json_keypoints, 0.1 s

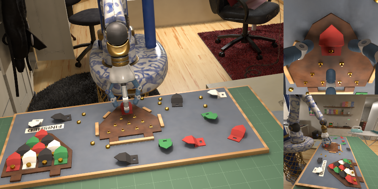R 420 -10 50, 11 1 -99, 50 86 6, 62, tips 0 -39 147, 34 20 147, -33 19 147. Base. Camera 1541 -43 707, -87 7 -49, 12 99 -8
{"arm": {"points": [407.4, -10.6, 169.7, 400.1, -45.0, 48.0, 440.9, 25.5, 52.9], "thumb": [0.0, -38.8, 147.0], "index": [33.9, 19.5, 146.9], "middle": [-33.1, 19.3, 146.7]}, "base": [0.0, 0.0, 0.000]}

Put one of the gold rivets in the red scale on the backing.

{"arm": {"points": [423.9, -9.4, 186.5, 409.0, -44.6, 65.6, 449.9, 26.4, 67.6], "thumb": [0.0, -39.7, 147.0], "index": [34.2, 19.6, 146.9], "middle": [-33.1, 19.3, 146.9]}, "base": [0.2, 0.2, 0.000]}
